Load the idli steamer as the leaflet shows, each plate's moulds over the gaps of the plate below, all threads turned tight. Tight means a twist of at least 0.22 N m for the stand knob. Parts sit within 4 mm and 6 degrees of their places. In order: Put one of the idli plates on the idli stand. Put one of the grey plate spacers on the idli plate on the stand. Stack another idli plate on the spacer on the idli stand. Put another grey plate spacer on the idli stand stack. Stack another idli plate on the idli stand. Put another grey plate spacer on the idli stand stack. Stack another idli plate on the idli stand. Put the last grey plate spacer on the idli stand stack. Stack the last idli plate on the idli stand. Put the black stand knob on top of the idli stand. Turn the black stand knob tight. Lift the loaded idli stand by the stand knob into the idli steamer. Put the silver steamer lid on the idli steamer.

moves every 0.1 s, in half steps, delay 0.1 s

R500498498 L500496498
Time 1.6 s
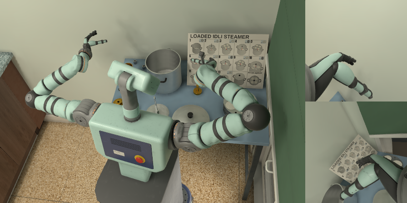C552 R527761508454534582586541531080t513490603i518589604m503590605e561727401 L405755557578509562563497422081t513510603i518411604m503411605e325783487

R500490496e498492498 L500490496
R500472494502500500500e494474494 L498474494502500500500e500484500
R500458492e488452493 L498458492e493444484
R500458494e486442495 L498456494e486402469
R500466496e486450501 L500464494e488412473
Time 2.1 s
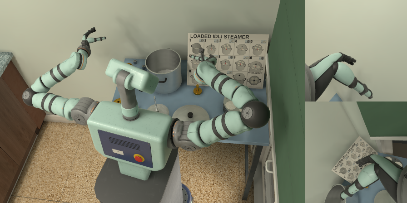C552 R527754507454533582586541532080t513490603i518589604m503590605e559718399 L405747556578508563563498422081t513510603i518411604m503411605e324771483

R502484500498500500500e492470504 L502478496e495456488
R504498504
hold
hold
L500494496
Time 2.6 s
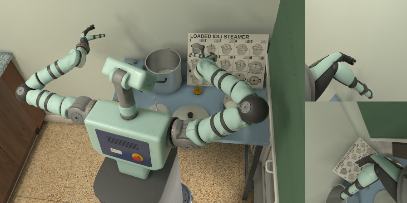C552 R527752508454534582586541531080t513490603i518589604m503590605e558715400 L405745556578509562563497422081t513510603i518411604m503411605e323765482

hold
B495499500
B483498500
B471497500
B469497500
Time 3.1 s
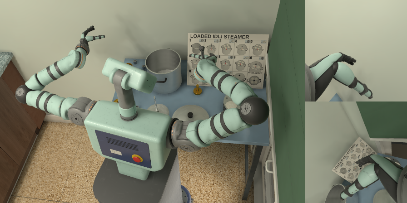C552 R526753503454535582586541531080t513490603i518589604m503590605e557715393 L404745551578509562563497422081t513510603i518411604m503411605e322766475

B478498500
B491499498
B499500491
B500499480
B498498469
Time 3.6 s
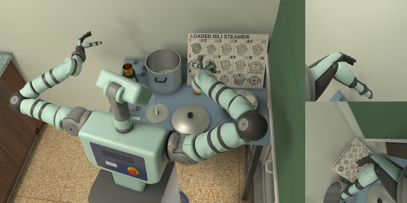C552 R527753494456535583587541528080t513490603i518589604m503590605e554714385 L406745546579509560561497420081t513510603i518411604m503411605e322765473

B497498459
B495498449
B493497441
B493497435
B493497429
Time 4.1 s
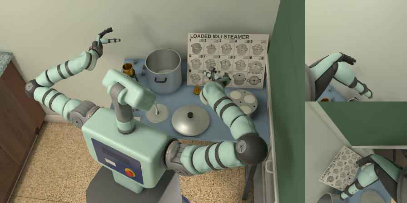C552 R541752470474534590591541511080t513490603i518589604m503590605e547715359 L434744545590508543543498410081t513510603i518411604m503411605e337765493

B493497426
B493496424
R498496494 B493496423
B492496424
B492497427
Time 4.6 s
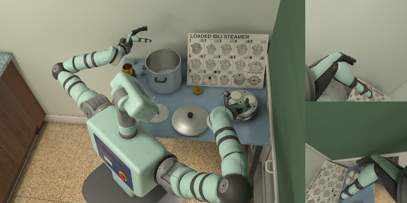C552 R555752435501534594590541484080t513490603i518589604m503590605e528715326 L474745538598509515515497401081t513510603i518411604m503411605e366765515

B493497431
B494497438
B495497445
B496498454
B497498463
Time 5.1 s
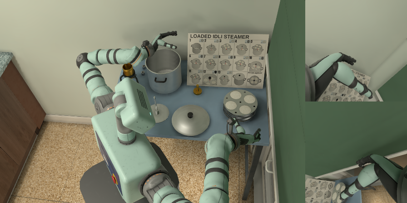C552 R558752405523534591584541464080t513490603i518589604m503590605e507715306 L502745524599509492492497400081t513510603i518411604m503411605e392765527

B497499473
B498499484
hold
hold
hold
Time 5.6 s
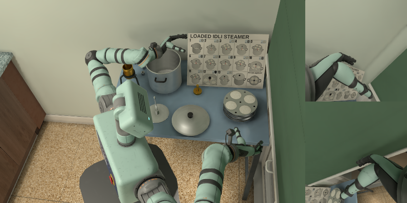C552 R558752398528534590582541459080t513490603i518589604m503590605e501715302 L508745520599509487487497401081t513510603i518411604m503411605e399765528

hold
hold
hold
hold
hold
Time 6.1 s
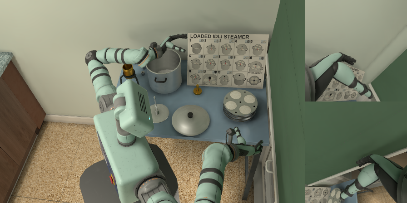C552 R558752398528534590582541459080t513490603i518589604m503590605e501715302 L508745520599509487487497401081t513510603i518411604m503411605e398765528

hold
R498498498502500502500
R496500496509502510500
R494504496519506521500e503512490
R494508496534508534500e505516486
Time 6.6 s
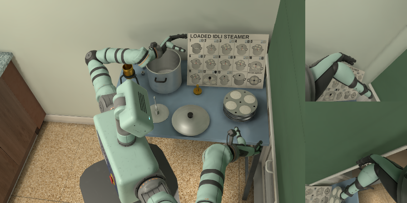C552 R557753398527530592577551461080t513490603i518589604m503590605e501716300 L508745520599509487487497401081t513510603i518411604m503411605e398765528

R490510497547510549500e509528475
R488508499558514565500e512536471
R486506503569518576500e516546469
R486500505580520589500e520556467
R490492507586522601500e524564466
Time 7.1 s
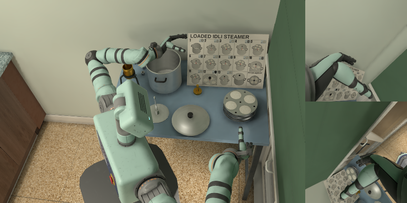C552 R555754399535491593522598501080t513490603i518589604m503590605e505727292 L508745520599509487487497401081t513510603i518411604m503411605e398765528

R496484508593522613500e530572470
R502484508596522624500e535580476
R514484505598522636500e539590482
R524490505597520644500
R534504504593518651500
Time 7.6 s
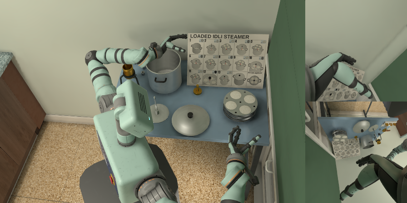C552 R559750400576487564439523576080t513490603i518589604m503590605e515749287 L508745520599509487487497401081t513510603i518411604m503411605e398765528

R539524508587516653500
R537544516581514655500
R530562524571512654500
R518578535559510649500
R501590544546508639500
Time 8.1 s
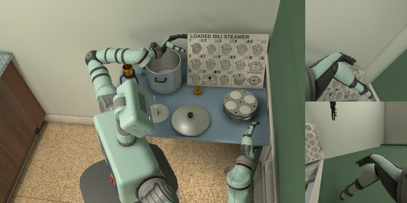C552 R568767406554550567513416553080t513490603i518589604m503590605e527772293 L508745520599509487487497401081t513510603i518411604m503411605e398765528

R481594549536508630500
R465592552523506621500
R453586549512504607500
R445572543505504590500e524530541
R444558535500502574500e520520537
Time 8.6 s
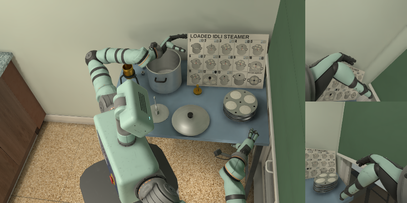C552 R556792421493562578588467534080t513490603i518589604m503590605e535787306 L508745520599509487487497401081t513510603i518411604m503411605e398765528

R451546525497500558500e514518531
R461532516495500542500
R475518510495500524500
R488504503499500510500
hold
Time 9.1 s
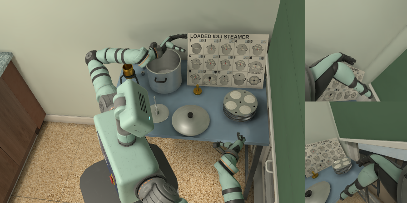C552 R547801426472557577594500534080t513490603i518589604m503590605e538791311 L508745520599509487487497401081t513510603i518411604m503411605e398765528

hold
R500498498
hold
L498498498
L500502498496502500500
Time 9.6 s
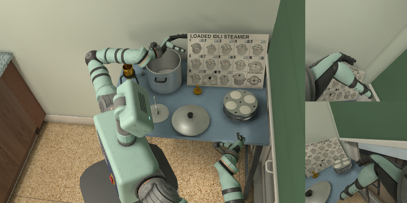C552 R547801426472557577594500534080t513490603i518589604m503590605e537791311 L508745520599509487487497401081t513510603i518411604m503411605e398765528

L504508498490504503500
L508514496484506505500
L510520493478510505500
L511526491470514506500
L513528487464516504500
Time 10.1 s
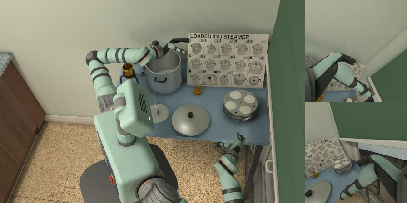C552 R547801426472557577594500534080t513490603i518589604m503590605e537791311 L511750519597509477480479404081t513510603i518411604m503411605e399767529

L515530483458516505500
L519530479452520505500
L519526475444522503500
L518520471436522502500
L520514469432524500500e516518505
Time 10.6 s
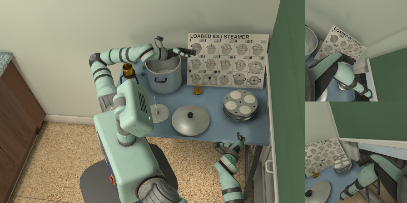C552 R547801426472557577594500534080t513490603i518589604m503590605e537791311 L516758512591495458465436432081t513510603i518411604m503411605e403773530

L520504469426524498500e516518505
L520492471420522497500e524518505
R498496498 L523482477414520495500e524520505
L523474487407518494500e528522504
L526468500401514494500e530524506
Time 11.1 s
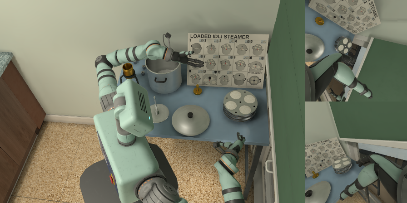C552 R547800426472557577594500534080t513490603i518589604m503590605e537790311 L523754506581457460455411505081t513510603i518411604m503410605e408778531

L531464516398510496500e534524506
L536466532396506498500e538524504
L541476546394502500500e538524502
L545490555392500504500e540522502
L550506563390496509500e542520501
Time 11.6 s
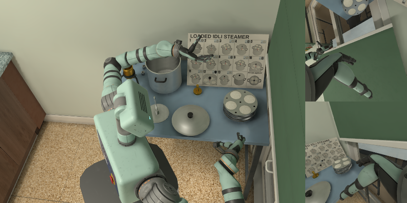C552 R547800426472557577594500534080t513490603i518589604m503590605e537791311 L534748518580441514456459580081t513510603i518411604m503410605e419784532

L556528567393494514500e544514501
L560548565395494522500
L561566554398492528500
L559582541400492532500e548510499
L555594523404494536500e548506497
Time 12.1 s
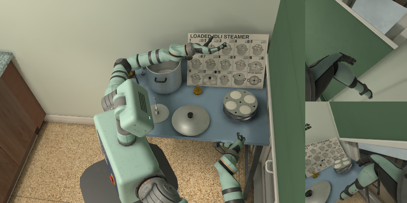C552 R547801426472557577594500534080t513490603i518589604m503590605e537791311 L551765536584498555449535579081t513510603i518411604m503410605e431787532

L550602505410496539500e546502497
L541602489414496543500e544498497
L529600480413496545500e540496498
L515590477406494544500
L503578478404490540500
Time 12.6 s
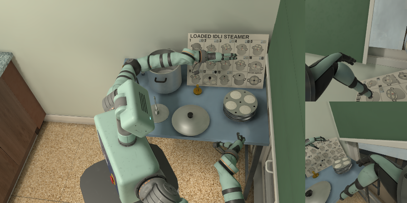C552 R547800426472557577594500534080t513490603i518589604m503590605e538791311 L562796534567569527426559532081t513510603i518411604m503410605e442787531

L496564474408486540500
L492550470416486537500
L490540469422488535500e522492497
L492528466430490532500e520490497
L492518468440490528500e520492497
